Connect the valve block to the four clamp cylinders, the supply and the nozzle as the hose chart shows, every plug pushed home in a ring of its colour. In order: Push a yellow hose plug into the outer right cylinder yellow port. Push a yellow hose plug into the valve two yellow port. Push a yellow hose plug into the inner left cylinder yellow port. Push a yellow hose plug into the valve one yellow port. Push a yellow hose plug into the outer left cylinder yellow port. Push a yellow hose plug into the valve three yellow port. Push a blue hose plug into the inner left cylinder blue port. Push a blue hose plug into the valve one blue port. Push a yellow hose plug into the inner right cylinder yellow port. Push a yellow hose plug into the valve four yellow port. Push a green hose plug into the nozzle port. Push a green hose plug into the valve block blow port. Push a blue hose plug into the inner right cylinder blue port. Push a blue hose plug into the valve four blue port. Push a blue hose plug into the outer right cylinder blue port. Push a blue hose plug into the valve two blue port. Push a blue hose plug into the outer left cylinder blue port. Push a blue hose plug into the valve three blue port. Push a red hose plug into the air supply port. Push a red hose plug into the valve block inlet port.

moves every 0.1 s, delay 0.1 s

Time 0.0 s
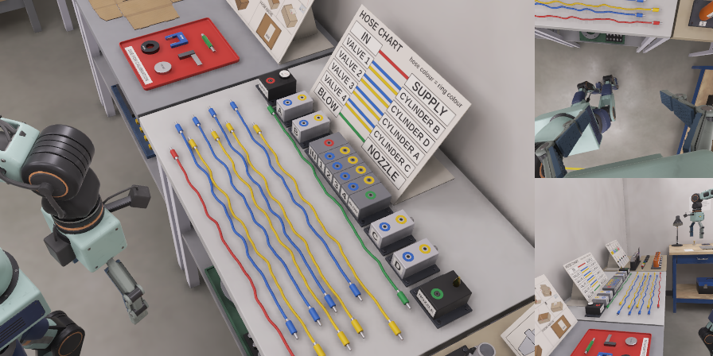C549 R440697365499600500573501431138e354618377

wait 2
Re498502490
Re498504483
Re498505482
Re499504485
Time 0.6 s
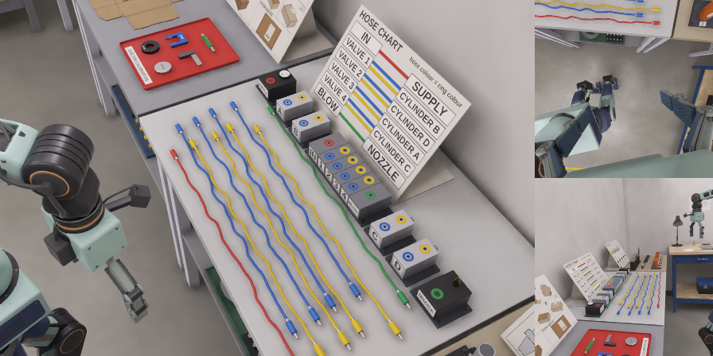C549 R440697366499600500573501432138e353619374

hold
hold
hold
B502500497
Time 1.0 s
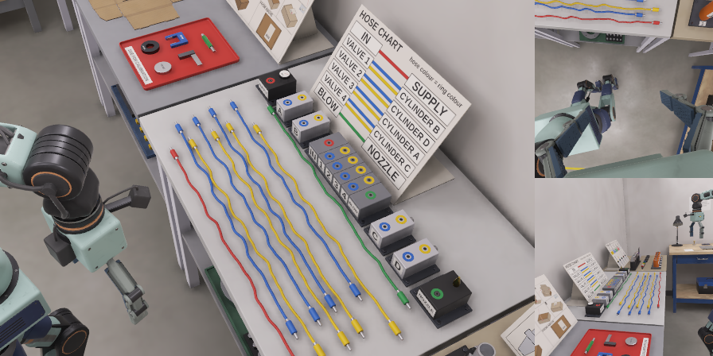C549 R440697365499600500573501431138e353620370

B508499485
B517498468
B526497452
B532496441
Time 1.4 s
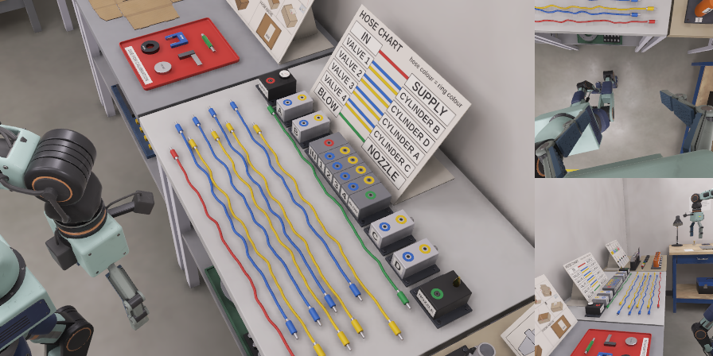C549 R442697363499600500568501427138e355620373

B536496435
B536496434
B533496439
B527496449
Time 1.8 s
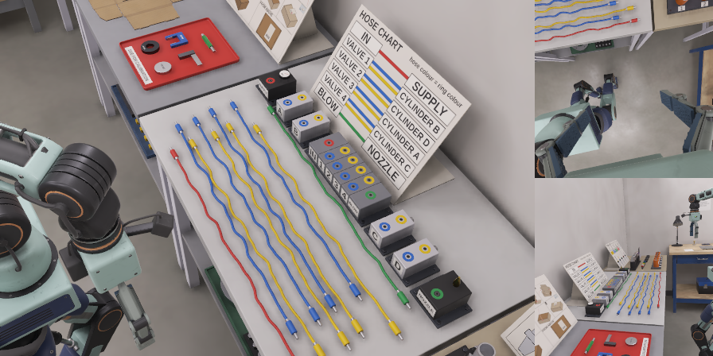C549 R449697357499600500551501414138e366620385

B520497463
B511499480
hold
hold
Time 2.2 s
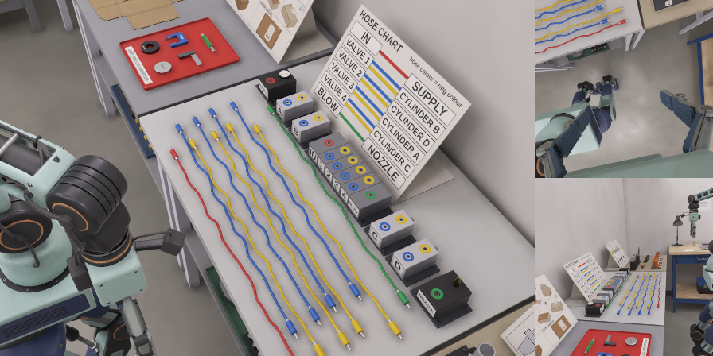C549 R451697354499600500544501410138e370620388

hold
hold
hold
hold
R508507505497495501460
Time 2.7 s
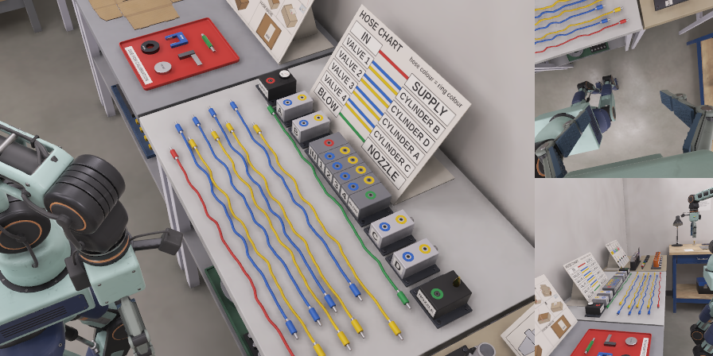C549 R450697354499600500545501411138e370620388

R517515511494490502460
R524520515492486502460
R526522516492485502460
R526523517492484502460
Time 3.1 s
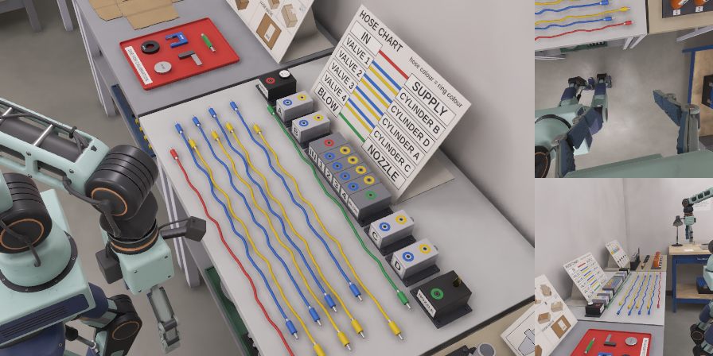C549 R458704359497600491559495419112e376618390

R526523517491484502460
R525523517491484502460
R525523517491484502460
R525523516491484502463
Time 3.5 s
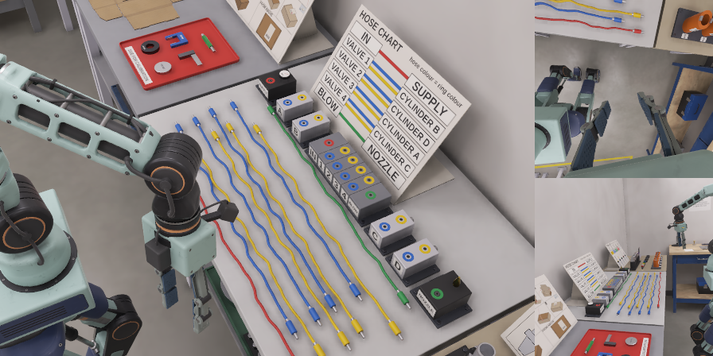C549 R469714366496597477576488437054e388616398

R525524517491484502500
R525524517492484502500
R525523516492484502500
R525524516492484502500
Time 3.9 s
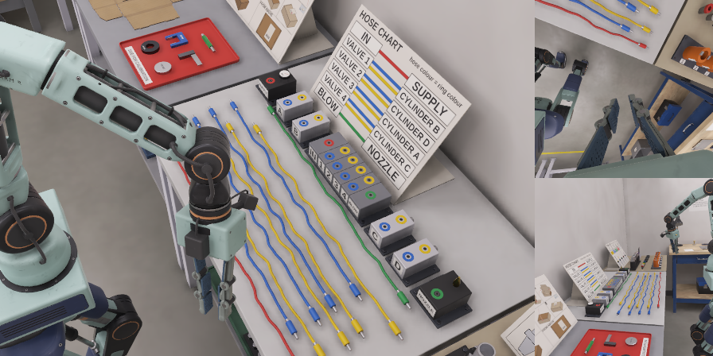C549 R481726374500593463591484462024e405617412

R525525517492484502500
R526526517491483502500
R526525516491484502500
R525525516492484502500
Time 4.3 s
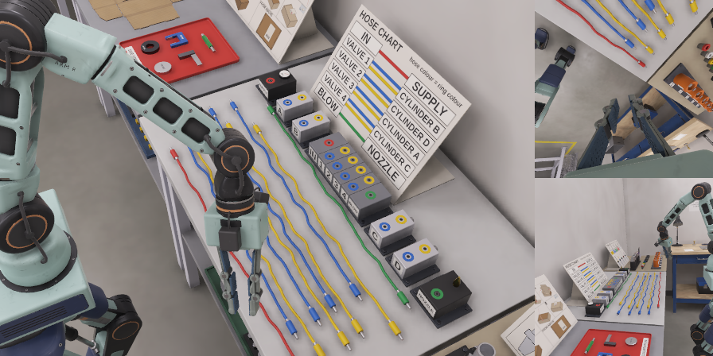C549 R492738381507587451598485487024e418622425

R525525517492484502500e524518532
R526526517491483502500
R526526517491483502500
R526526515492484502500
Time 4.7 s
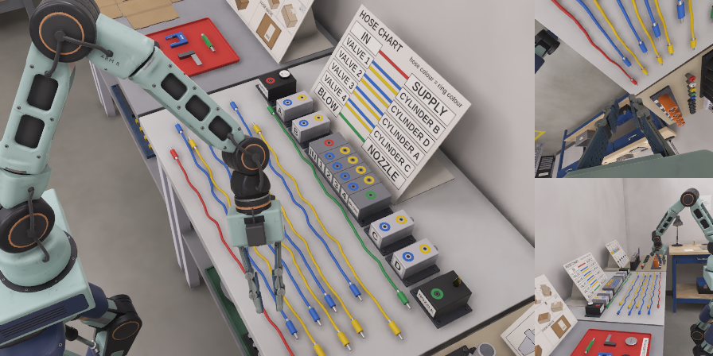C549 R501748388515581444599489510024e426629436

R525526514492484502500
R524526513492484502500
R522525510492485502500
R519523501493487501500
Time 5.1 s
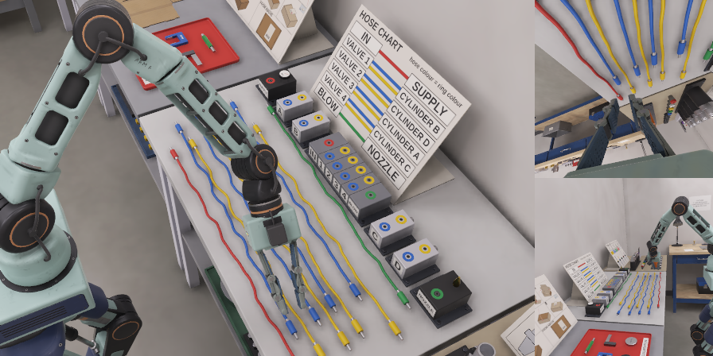C549 R512759393526575439594496534024e435640448

R514521493495489501500
R509515491497493500500
R505509492498496500500
R502504496
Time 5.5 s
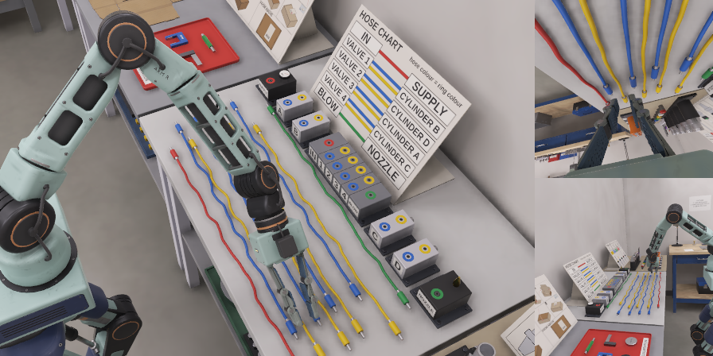C549 R518767391533571438588500547024e441651456

R500501498500499500500
hold
hold
hold
hold
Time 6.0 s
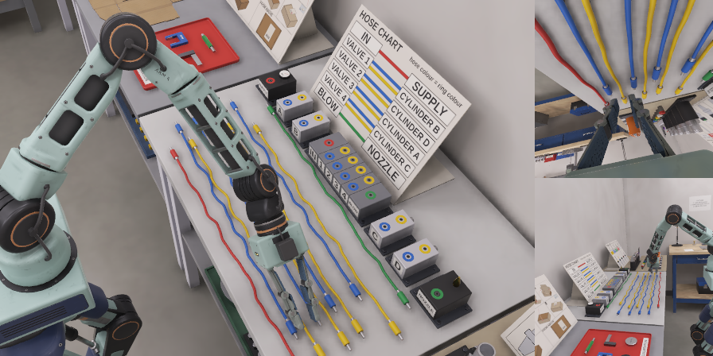C549 R518768390534571438588500548024e441652457

hold
R505502489
R511504478500501500500
R513506473
R512508477500501500500
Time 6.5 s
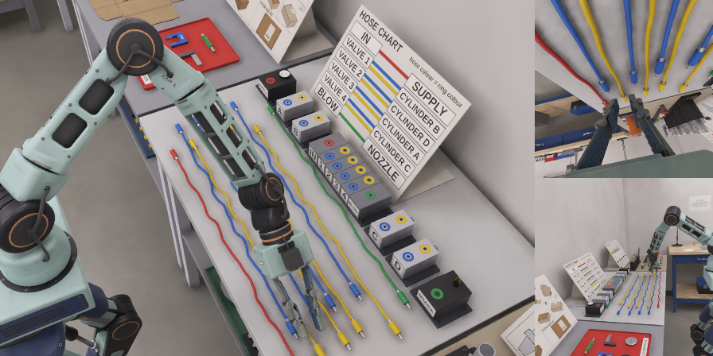C549 R522770383533571438588501547024e447654454

R507510484
R503512493
R501509498
R501506500
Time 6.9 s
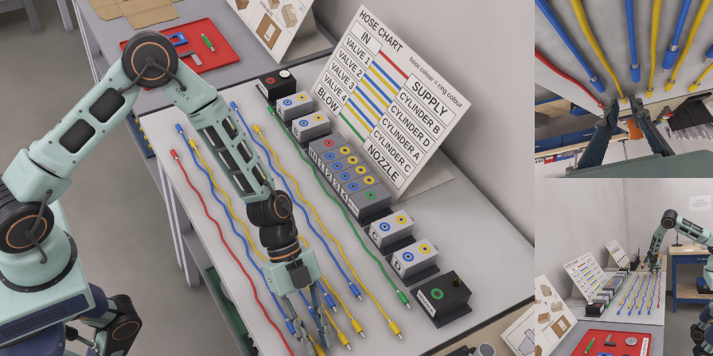C549 R523774378532571437589501547024e451658452

R501503500
R500503500
hold
R500503500500500500490
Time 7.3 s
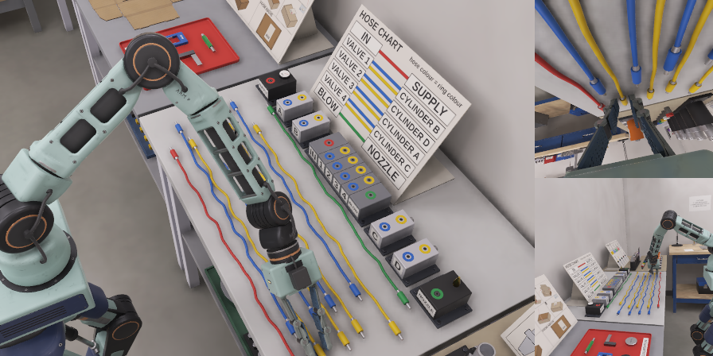C549 R524774378533570437589501547024e451659453

R500503500500500500490
R500503500501500500490
R501503501501500500481
hold
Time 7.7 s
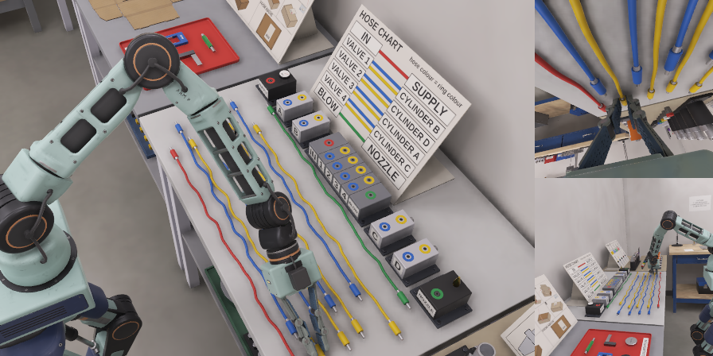C549 R523774378533570437589500546013e451659454

hold
hold
hold
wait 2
R502491501505503499500
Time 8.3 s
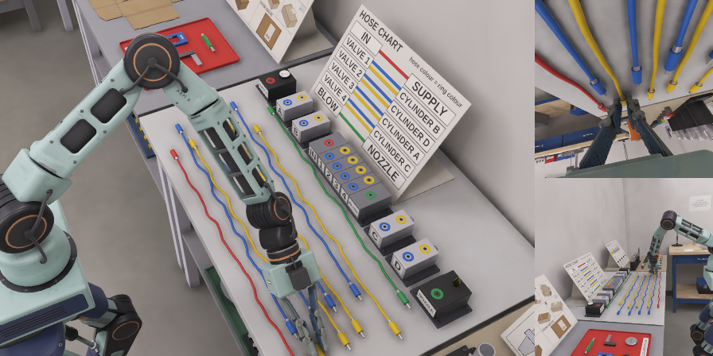C549 R523774378533570437589501546012e451659453

R503479501510506497500
R505473502513509496500
R508475505514510496500
R511481509514511496500
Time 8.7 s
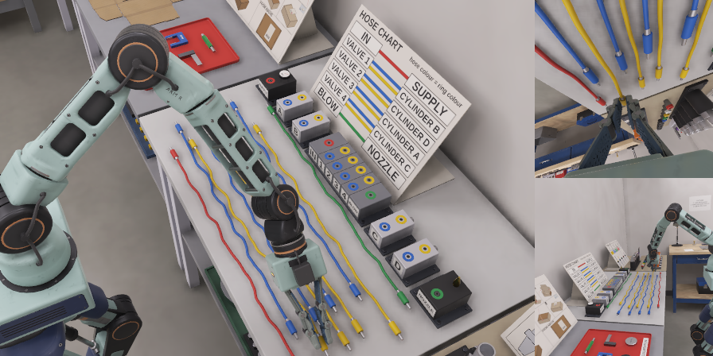C549 R525766379530578445593490536012e449648442

R513485511515511495500
R514487512515510495500
R514488513515510496500
R514489512515510496500
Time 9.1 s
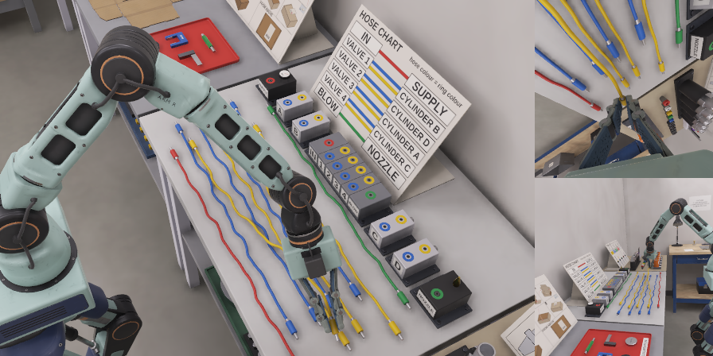C549 R531759384528586458596478517012e448640427

R514489512515510495500
R514489512515511495500
R513488512515511495500
R513489512514510495500
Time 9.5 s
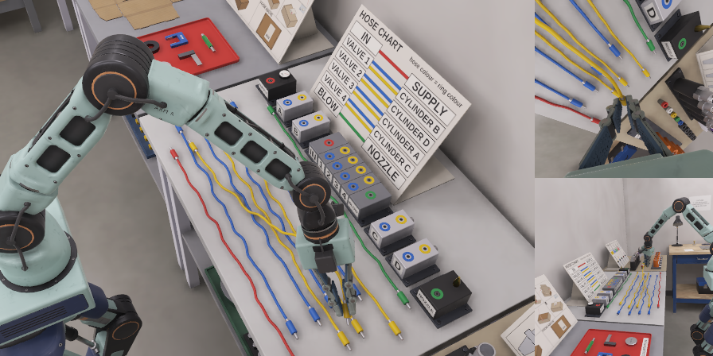C549 R537755390528592473595470495012e447638417

R513489511514510495500
R513490512515510495500
R514491513515510495500
R516493514515511495500
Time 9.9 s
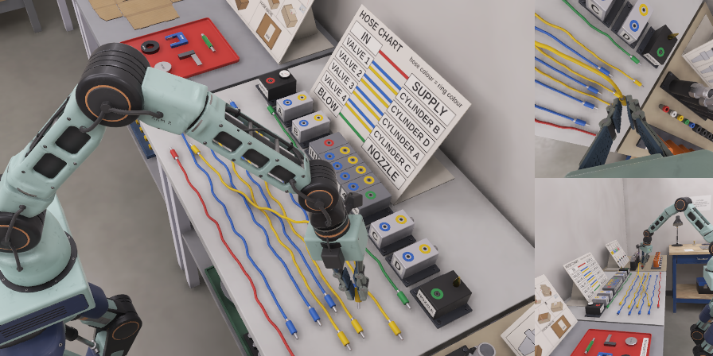C549 R544749396532594491590466471012e447636409

R516496516515511495500
R517498517515510495500
R518498518515510495500
R518499519515510495500
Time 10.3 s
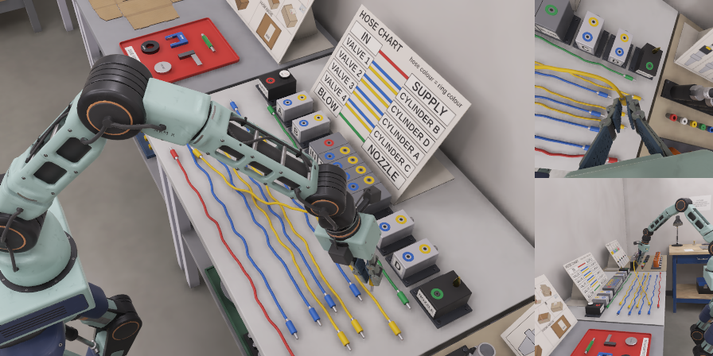C549 R550748403538593504582469452012e448637405

R518499519514510495500
R518499518514510495500
R518499519515511495500
R517500518515511495500
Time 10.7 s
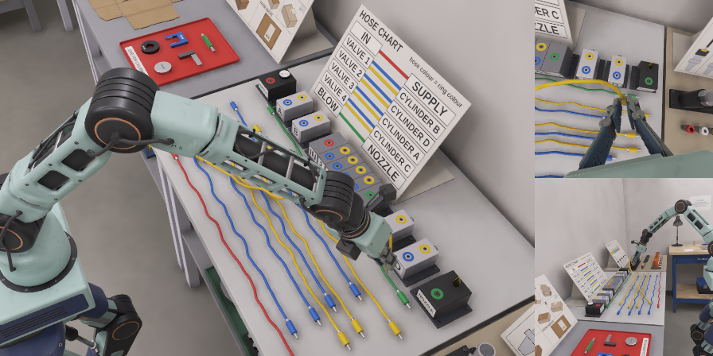C549 R558748411545588516571476434012e451640401

R518500519515510495500
R520502518515510495500
R522504517515510495500
R524508516514510495500
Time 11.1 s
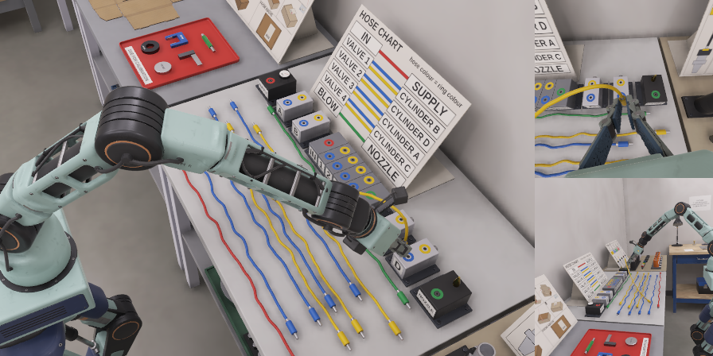C549 R568749420556578528556490418012e455645395

R527510514513509495500
R525511512510507496500
R520510509506504497500
R513507507503502498500
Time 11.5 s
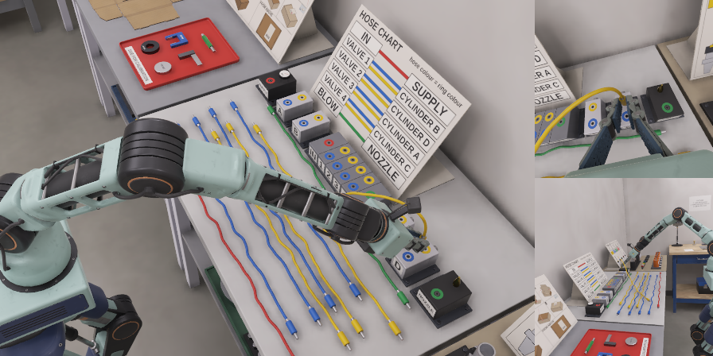C549 R577753425562571532547499412012e461653390

R507504504
hold
hold
R500500500
